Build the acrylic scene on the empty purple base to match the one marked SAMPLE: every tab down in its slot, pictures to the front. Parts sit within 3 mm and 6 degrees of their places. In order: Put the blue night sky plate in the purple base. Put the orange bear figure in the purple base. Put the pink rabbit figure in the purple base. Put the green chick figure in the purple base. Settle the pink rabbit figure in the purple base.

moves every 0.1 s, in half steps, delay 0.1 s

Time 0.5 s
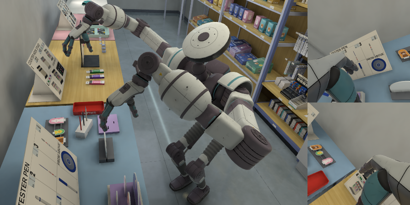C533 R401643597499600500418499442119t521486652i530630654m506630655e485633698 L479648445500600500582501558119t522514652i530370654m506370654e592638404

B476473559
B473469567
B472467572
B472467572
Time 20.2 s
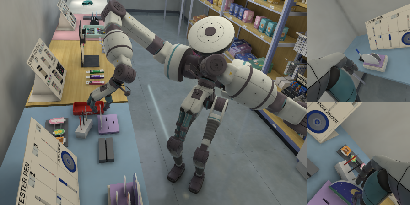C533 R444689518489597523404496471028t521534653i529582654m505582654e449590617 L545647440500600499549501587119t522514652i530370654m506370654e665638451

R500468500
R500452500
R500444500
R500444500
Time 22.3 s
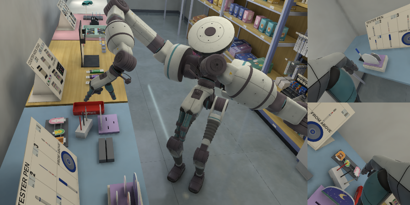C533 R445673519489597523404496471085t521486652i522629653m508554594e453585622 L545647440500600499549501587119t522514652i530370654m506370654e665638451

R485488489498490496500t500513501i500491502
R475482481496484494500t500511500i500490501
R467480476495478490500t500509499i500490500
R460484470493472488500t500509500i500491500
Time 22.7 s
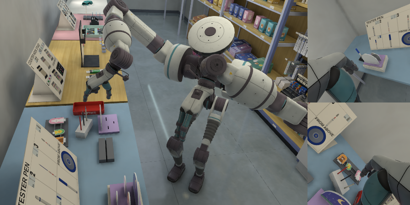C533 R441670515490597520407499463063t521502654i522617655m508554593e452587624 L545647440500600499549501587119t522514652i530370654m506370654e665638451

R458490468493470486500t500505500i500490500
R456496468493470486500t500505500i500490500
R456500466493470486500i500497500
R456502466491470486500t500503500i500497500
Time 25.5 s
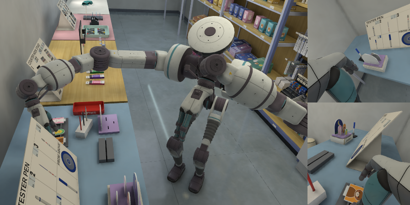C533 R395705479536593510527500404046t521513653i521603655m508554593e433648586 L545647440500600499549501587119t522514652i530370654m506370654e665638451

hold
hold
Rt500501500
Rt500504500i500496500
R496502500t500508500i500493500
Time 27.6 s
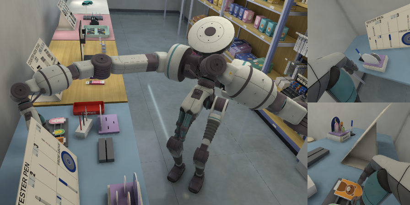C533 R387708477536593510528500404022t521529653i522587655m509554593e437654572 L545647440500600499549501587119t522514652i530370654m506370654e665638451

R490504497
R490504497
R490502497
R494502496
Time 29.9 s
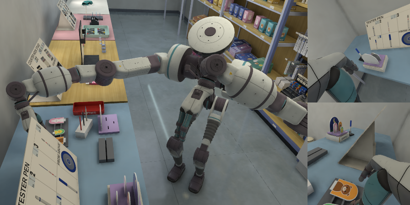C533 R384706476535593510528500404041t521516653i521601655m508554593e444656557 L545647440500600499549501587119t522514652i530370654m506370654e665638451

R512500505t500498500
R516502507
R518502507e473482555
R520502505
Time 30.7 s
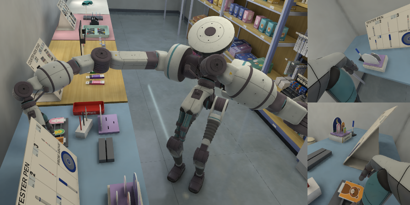C533 R391707478535593511528500404046t521513653i522603655m508554593e436647577 L545647440500600499549501587119t522514652i530370654m506370654e665638451

R520502505500500498500e490504531
R516504505e491508524
R510502501e495508518
R504498502500500500500e497506510
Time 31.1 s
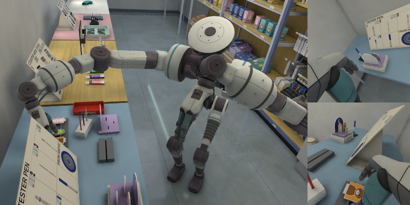C533 R395707479536593511528500404046t521513653i522603655m508554593e433648584 L545647440500600499549501587119t522514652i530370654m506370654e665638451

Re498502500
hold
hold
Rt500501500
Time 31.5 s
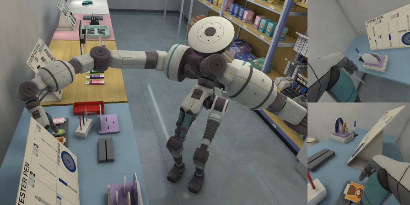C533 R395707479536593511528500404046t521513653i522603655m508554593e433648585 L545647440500600499549501587119t522514652i530370654m506370654e665638451

R500500498t500504500i500497500
R498502498t500505500i500496500
R496504496
R494506496t500504500i500496500m500500499
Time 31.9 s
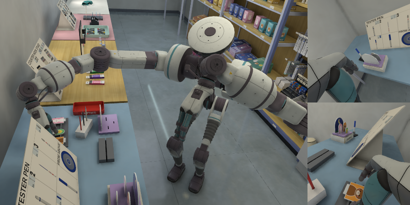C533 R395707479536593511528500404041t521516653i522600655m508554593e433649584 L545647440500600499549501587119t522514652i530370654m506370654e665638451

R492508496t501516498i502485498m500500497
R492508496t500501500i500498500m500500499
R492508496t500496500i499504500m500500501
R494506494
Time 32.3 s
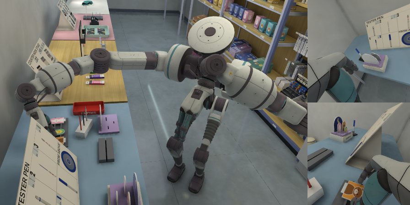C533 R394709478536593511528500404029t522524653i522593655m509554592e434650582 L545647440500600499549501587119t522514652i530370654m506370654e665638451

R494508496e504516492
R498510498e500518496
R496512500e502514502
R500500500
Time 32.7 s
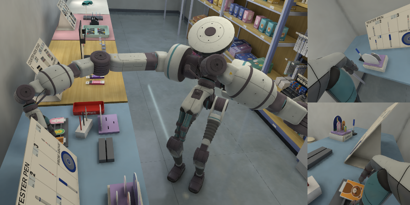C533 R393711477536593511528500404038t522518653i521598655m508554593e434653580 L545647440500600499549501587119t522514652i530370654m506370654e665638451

hold
R500500500t499500500
hold
hold
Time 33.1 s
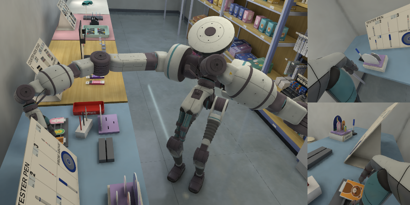C533 R393711477536593511528500404038t522518653i521598655m508554593e434653580 L545647440500600499549501587119t522514652i530370654m506370654e665638451

hold
hold
R500502500
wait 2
Rt500503500i500496500
Rt500505500i501495500
Ri501495500
Rt499504500i500495500
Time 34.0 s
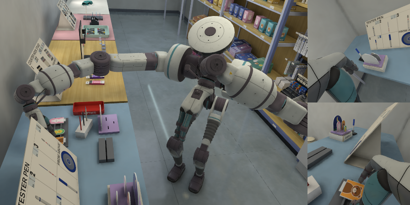C533 R393711478536593511528501404033t522520653i522594655m509554593e434653579 L545647440500600499549501587119t522514652i530370654m506370654e665638451

Rt499504500i500497500
Ri499500500
Rt500502500i500497500
Rt500505499i501493499m500500497
Rt501510499i502487498m500499496
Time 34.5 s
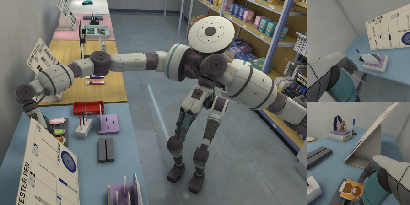C533 R393710477536593511528501404030t522523653i522592655m509554593e434653579 L545647440500600499549501587119t522514652i530370654m506370654e665638451

Rt500509499m500500496
Rt500505499i501491498m500500496
Rt499498500i500501500m500500496
Rt499496501i499503501m500500496
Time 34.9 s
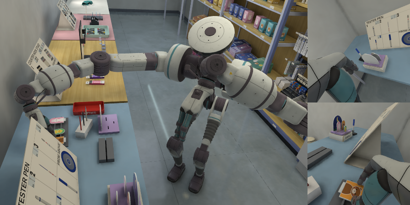C533 R393711477536593511528500404019t523530653i523584654m509554588e434653579 L545647440500600499549501587119t522514652i530370654m506370654e665638451

Rm500501500
Rt499498501i499505501m500500503
Rt499499500m500500505
R500498500
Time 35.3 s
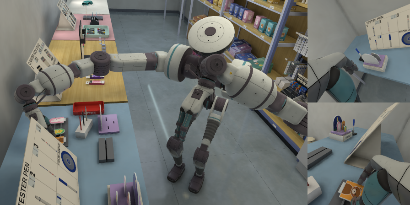C533 R393710477536593511528500404023t522527653i522587655m509554586e434653579 L545647440500600499549501587119t522514652i530370654m506370654e665638451

R498490500
R496484500498500502500t499498500i500501500m500500503
R492482498496500506500t500499500
R492488498498500508500m500500503
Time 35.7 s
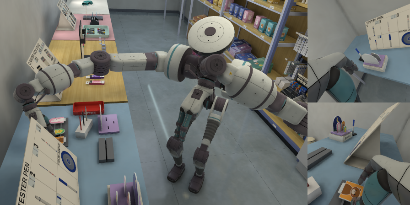C533 R392709477535593511528500404025t521526653i522590655m509554590e434652580 L545647440500600499549501587119t522514652i530370654m506370654e665638451

hold
hold
hold
R494500500498500504500t500502500i500497500
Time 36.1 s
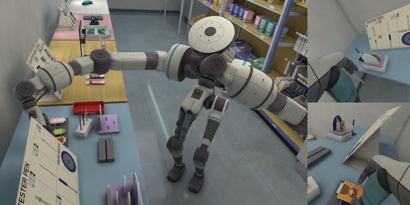C533 R391707477532594510528501404026t521526653i522590655m509554593e434651581 L545647440500600499549501587119t522514652i530370654m506370654e665638451

R486498499497500510500t500504499i500495499m500500499
R478496497493500518500t501514498i502486498m500500497
R472498497491498524500t500499500i500499500m500501500
R472504497493498522500t500507499i501493499m500500499
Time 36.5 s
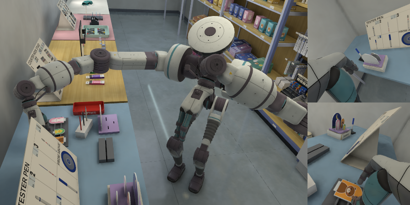C533 R388707477525596508528500404017t522531652i523584654m509554592e434650582 L545647440500600499549501587119t522514652i530370654m506370654e665638451

R480508497495500516500t499495501i499506501m500500502
R490512499
R498510500t500495501
hold
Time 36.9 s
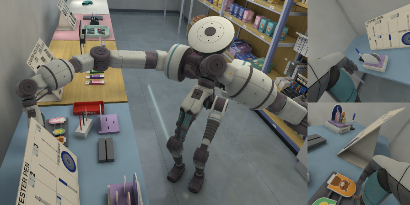C533 R383709476514599504528500404018t521531653i523585654m509554593e433649585 L545647440500600499549501587119t522514652i530370654m506370654e665638451

hold
hold
R500500500
R500504500
R500508500
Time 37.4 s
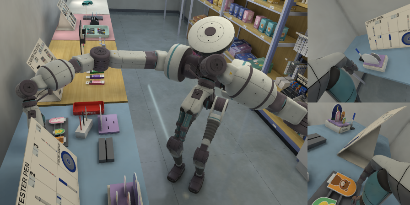C533 R383709476514599504528500404021t521529653i522587655m509554593e433649586 L545647440500600499549501587119t522514652i530370654m506370654e665638451

R500510500
R500510500
R500510500
R500510500
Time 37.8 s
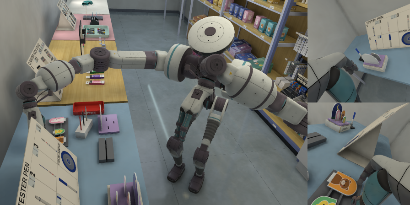C533 R383711476514599504528500404021t521529653i522587655m509554593e433650586 L545647440500600499549501587119t522514652i530370654m506370654e665638451

R498510500
R498512500
R500512500
R500500500
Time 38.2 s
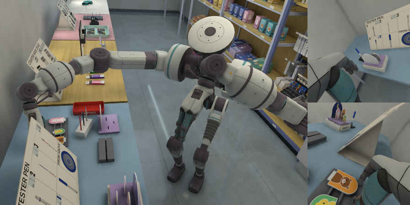C533 R383713476514599504528500404021t522529653i522587655m509554593e433651585 L545647440500600499549501587119t522514652i530370654m506370654e665638451

hold
hold
hold
hold
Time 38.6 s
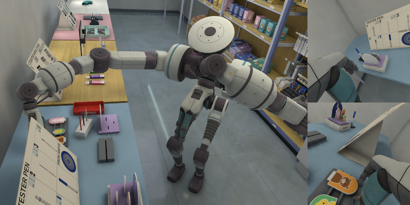C533 R383713476514599504528500404021t521529653i522587655m509554593e433650585 L545647440500600499549501587119t522514652i530370654m506370654e665638451

hold
R506500502
R512498503
R514498505
R514498505
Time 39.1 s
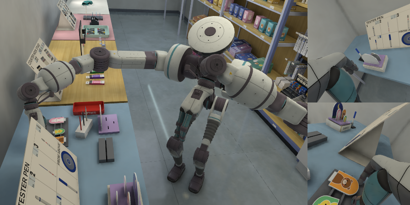C533 R385713477513599504528500404021t521529653i522587655m509554593e432650587 L545647440500600499549501587119t522514652i530370654m506370654e665638451

R516500503
R514500503
hold
R502500502
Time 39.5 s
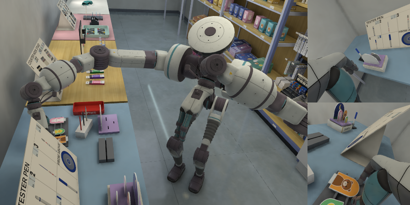C533 R387713477513599504528500404021t521529653i522587655m509554593e431649591 L545647440500600499549501587119t522514652i530370654m506370654e665638451

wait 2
R500498500t500497500i500504500
R498492500t500493500i499507500
R498486498t500490500i499510500
R498482498t500489500i499510500
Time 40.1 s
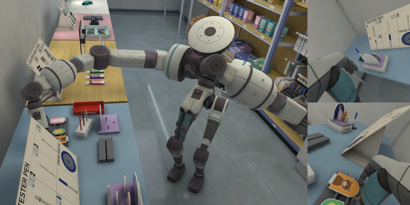C533 R387712478514599504528500404026t521526653i522590655m509554593e431649591 L545647440500600499549501587119t522514652i530370654m506370654e665638451

R500482500500500498500t500490500i500510500
R502486502502500494500i500506500
R508492504504500492500
R512496503503500490500
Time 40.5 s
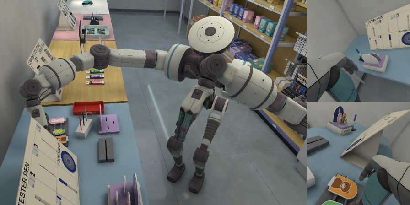C533 R388709478516599504528500404044t521514653i522602655m509554593e432648590 L545647440500600499549501587119t522514652i530370654m506370654e665638451

R514498503503500486500
R516498505505500486500
R516500505505500486500
R516500503503500486500
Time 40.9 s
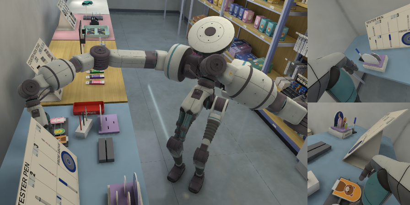C533 R391708479524597507528500404045t521513653i521603655m509554593e432649589 L545647440500600499549501587119t522514652i530370654m506370654e665638451

R516500503503500488500
R514500503503500488500
R510500503503500490500
R506500504
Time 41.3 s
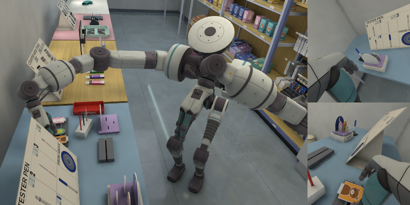C533 R395708480533594509528500404045t521513653i521603655m509554593e432650587 L545647440500600499549501587119t522514652i530370654m506370654e665638451

R504500502502500498500
hold
hold
hold
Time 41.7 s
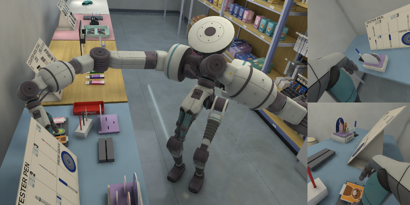C533 R396708480535593510528500404045t521513653i521603655m509554593e432650587 L545647440500600499549501587119t522514652i530370654m506370654e665638451

R502502498500498500500t500503500i500497500
R506504498500496500500t500508500i500495500m500500499
R508508498500496500500t500502500i500499500m499500500
R506510500i500500499
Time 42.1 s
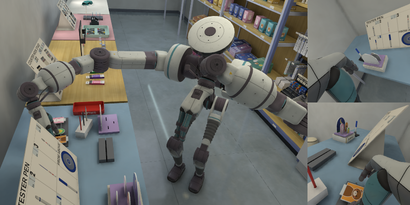C533 R396708480535593511529500404041t521516653i521600655m509554593e432651586 L545647440500600499549501587119t522514652i530370654m506370654e665638451

R504510500i500501500
R500508500
R498506502m501500500
R498502506
